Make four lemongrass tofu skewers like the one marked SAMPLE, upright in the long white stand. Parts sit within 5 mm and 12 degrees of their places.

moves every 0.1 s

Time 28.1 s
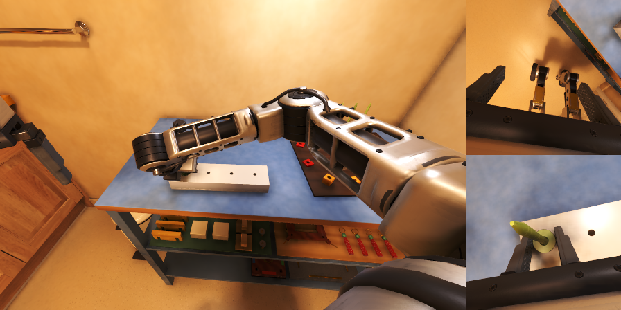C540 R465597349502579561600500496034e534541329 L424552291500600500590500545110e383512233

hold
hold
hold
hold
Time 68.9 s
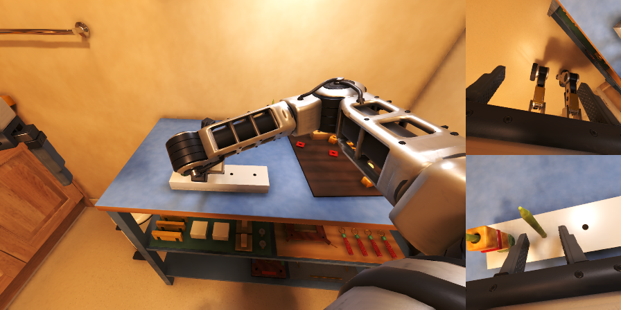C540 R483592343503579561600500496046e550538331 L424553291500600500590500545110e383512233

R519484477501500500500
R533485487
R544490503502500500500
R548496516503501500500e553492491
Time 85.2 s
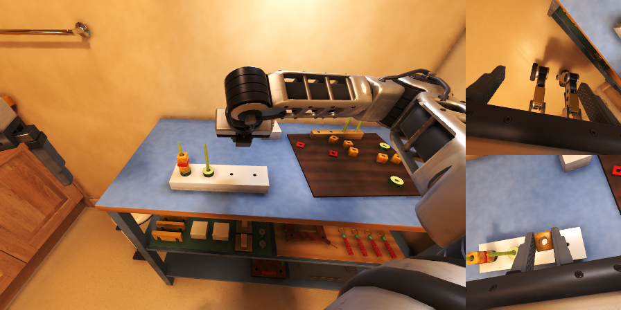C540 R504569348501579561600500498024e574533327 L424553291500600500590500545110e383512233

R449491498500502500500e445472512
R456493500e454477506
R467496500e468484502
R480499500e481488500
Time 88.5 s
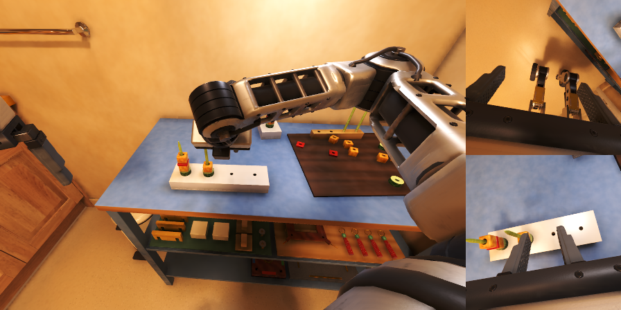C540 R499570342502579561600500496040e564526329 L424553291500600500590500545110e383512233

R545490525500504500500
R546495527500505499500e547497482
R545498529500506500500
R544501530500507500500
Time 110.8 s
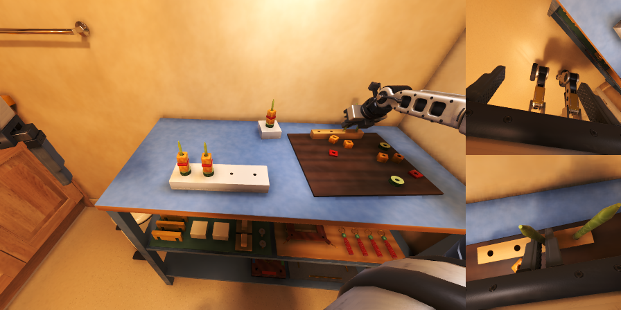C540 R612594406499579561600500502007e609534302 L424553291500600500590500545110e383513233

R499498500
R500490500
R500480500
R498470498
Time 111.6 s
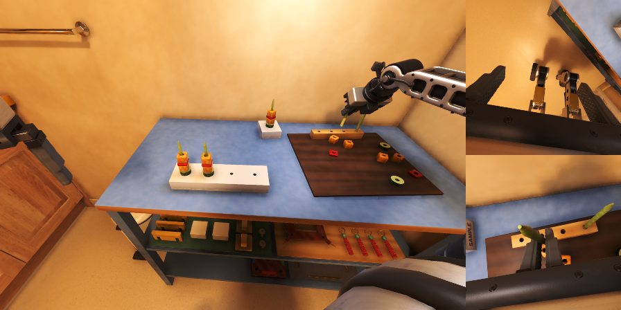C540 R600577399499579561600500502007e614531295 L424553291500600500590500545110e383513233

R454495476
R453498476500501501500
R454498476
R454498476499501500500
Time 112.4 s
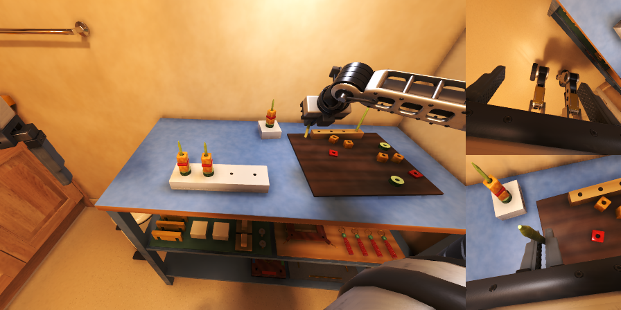C540 R559575377501579562600499499007e614531295 L424553291500600500590500545110e383513233

R453501477499501501500
R453501477499501501500e483498524 Le500500500
R454503477500501500500e479497525
R454502477500501500500e475498528
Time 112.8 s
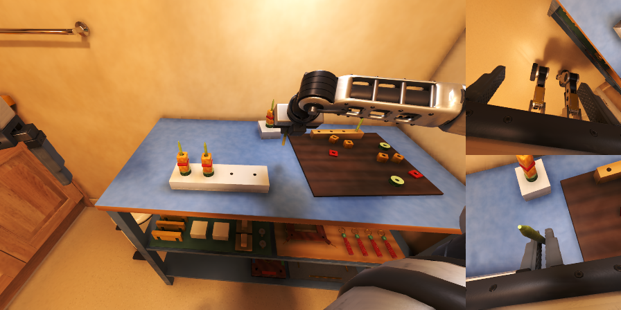C540 R538576367502579561600500498007e606531305 L424553291500600500590500545110e383513233

R454504477500501500500e470499530
R454504477500501500500
R454505477
R454507477
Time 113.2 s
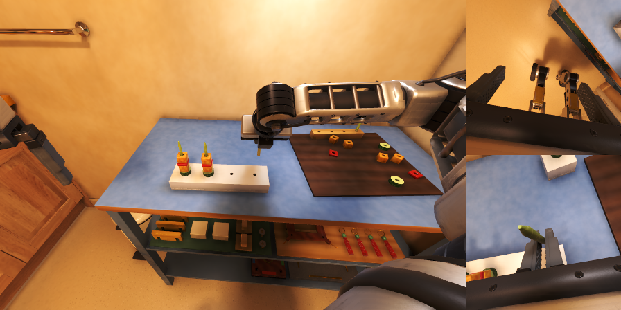C540 R518578356502579562600500496007e591531319 L424553291500600500590500545110e383513233

R455508478499501500500
R460510481e456504520
R466513483e462505514
R479515489e477505508
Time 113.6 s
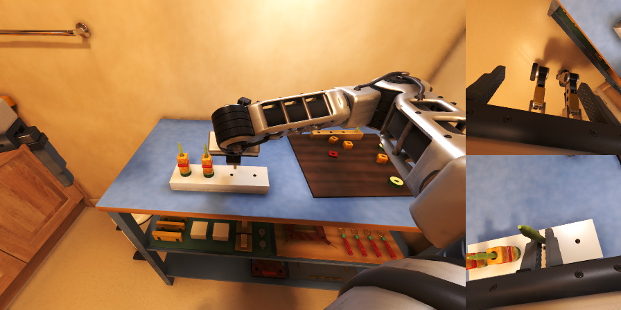C540 R501584348503579561600500495007e572535328 L424554291500600500590500545110e383513233

R491514495
R497508499
hold
hold
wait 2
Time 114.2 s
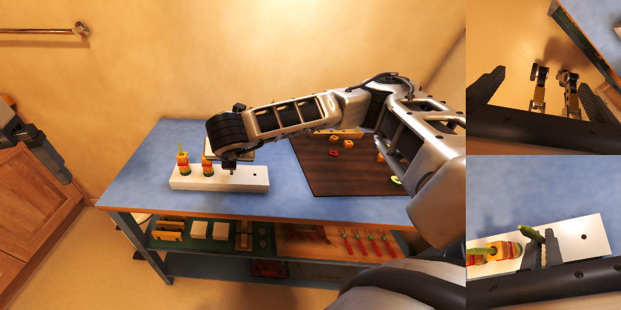C540 R500586347503579561600500495007e569535328 L424553291500600500590500545110e383513233

hold
R501501500
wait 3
R500501500
R500503500
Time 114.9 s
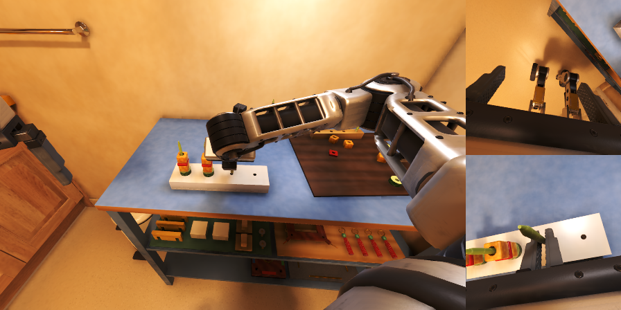C540 R500586347503579561600500495007e569535328 L424553291500600500590500545110e383513233

R500505500
R500505500
R500504500
hold
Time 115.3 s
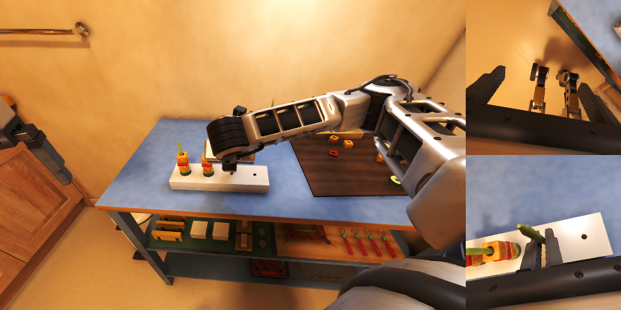C540 R500587348503579561600500495008e569536328 L424553291500600500590500545110e383513233

hold
R500499499
R500495499
R500494500
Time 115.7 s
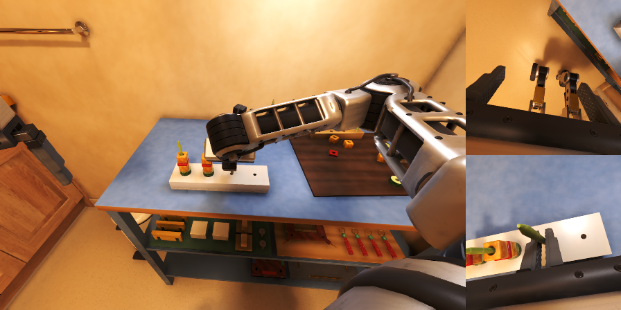C540 R500586347503579561600500495007e569535328 L424553291500600500590500545110e383513233

hold
hold
hold
R500502501
R500504501
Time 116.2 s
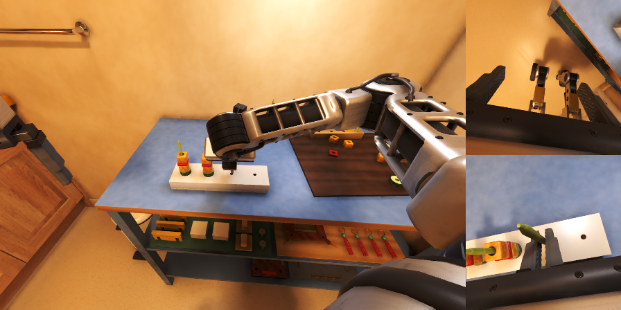C540 R500586347503579561600500495007e569535328 L424553291500600500590500545110e383513233

R500505500
R500505500
R500504500
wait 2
R499499500
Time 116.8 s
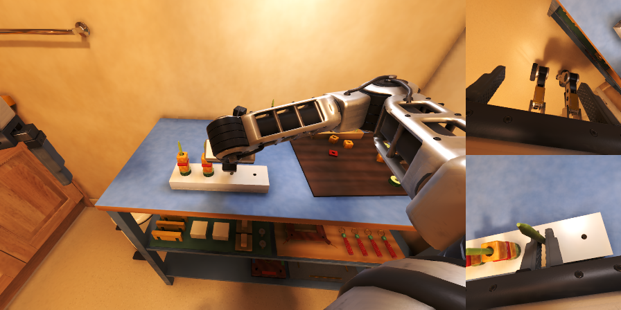C540 R500587348503579561600500495008e569536328 L424553291500600500590500545110e383513233

R500495500
R500494500
R500497500
hold
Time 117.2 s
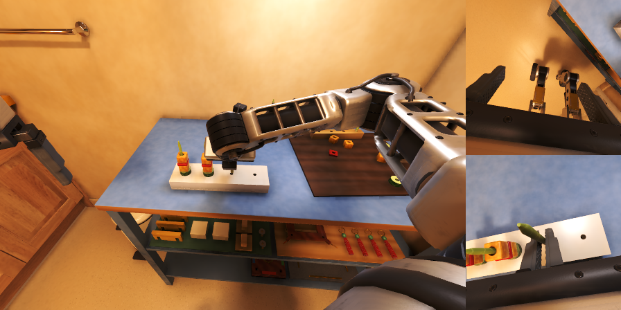C540 R500586347503579561600500495008e569535328 L424553291500600500590500545110e383513233

hold
R500501500501500501500
R500502500502500501500
R500502500
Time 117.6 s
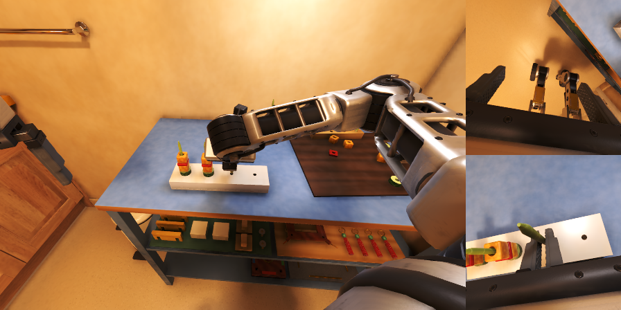C540 R500586347502578562600501495008e569536328 L424553291500600500590500545110e383513233

R500502500
R500504500
R500505500
R500504500
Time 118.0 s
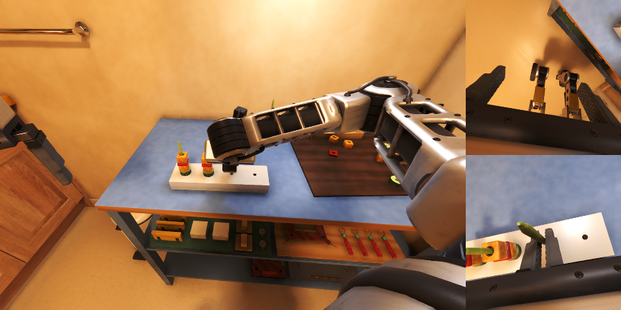C540 R500587348502578562600501495008e569536328 L424553291500600500590500545110e383513233

hold
hold
R500498501
R500494501
R500493500
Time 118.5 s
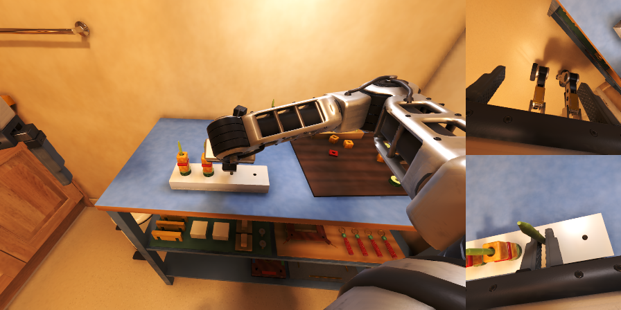C540 R500586348502578562600501495008e569536328 L424553291500600500590500545110e383513233

hold
hold
hold
R500501500
R500503499
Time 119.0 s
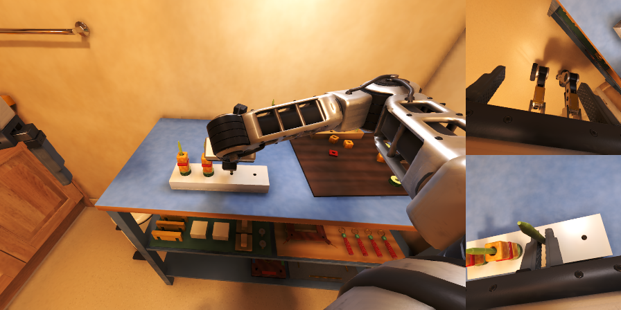C540 R500586347502578562600501495008e569536328 L424553291500600500590500545110e383513233

R500506499
R500506500
R500504500500500499500
hold
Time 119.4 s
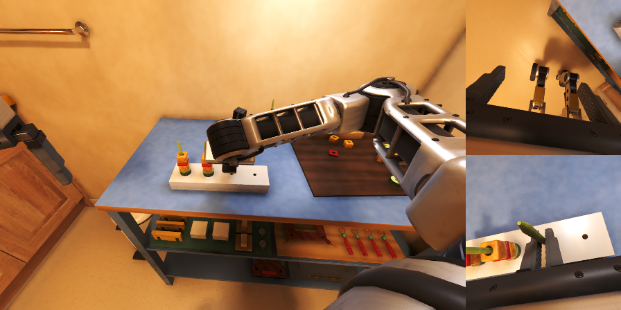C540 R500588347503578562600500496008e569537328 L424553291500600500590500545110e383513233

hold
hold
R500508500
R500515500
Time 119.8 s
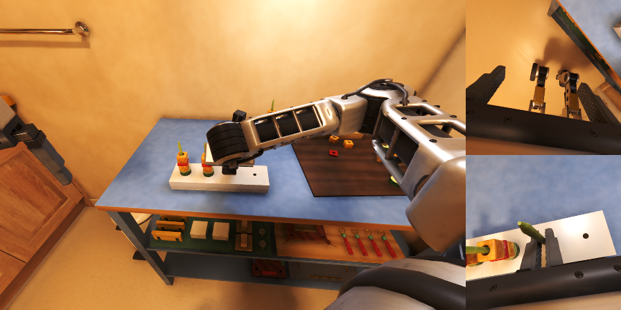C540 R500590347503578562600500496008e569538328 L424553291500600500590500545110e383513233

R500516500
R500513500
R500507500
hold
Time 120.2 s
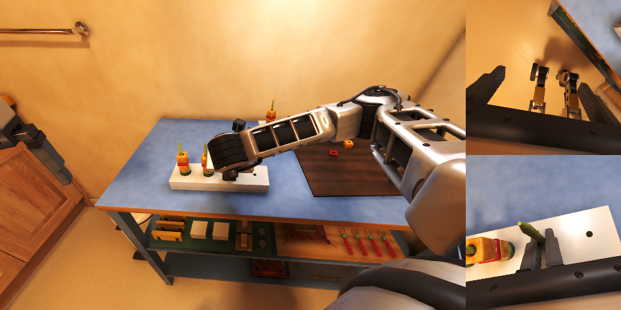C540 R500595347503578562600500495008e568540328 L424553291500600500590500545110e383513233

hold
R500500500500500500538
hold
hold
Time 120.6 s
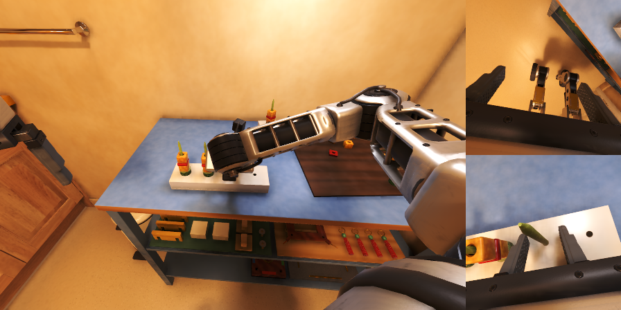C540 R500595347503578562600500495046e568540328 L424553291500600500590500545110e383513233

hold
R500497494
R500492484e495496501
R507488477e501494500
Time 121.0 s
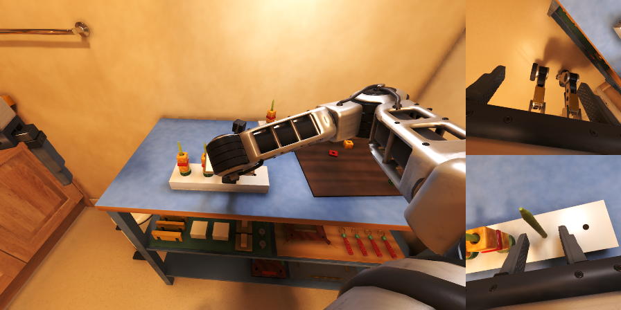C540 R500593343503578562600500496046e568540328 L424553291500600500590500545110e383513233

R522486476501501500500e515492497
R535489487502502500500
R544496505503502500500
R548501519503502500500
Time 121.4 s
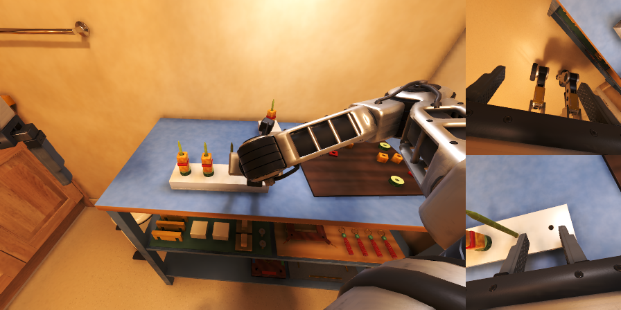C540 R517589340504576565600500493046e581537324 L424553291500600500590500545110e383513233

R548505523502502499500
R548505522502502499500
R550504519502503500500
R551503514501503500500
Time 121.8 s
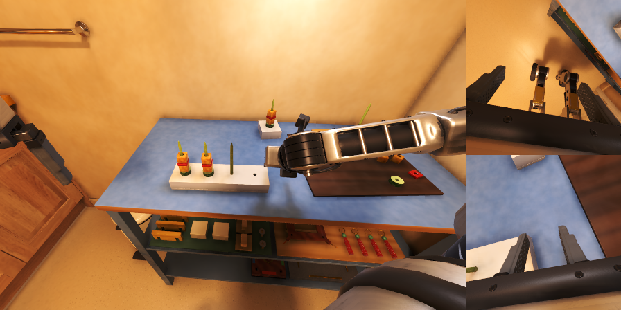C540 R539591349507574567599500489046e603535309 L424553291500600500590500545110e383513233

R552502509500502500500
R553502503500503500500
R553502497500503500500
R552503492500502500500e524493444
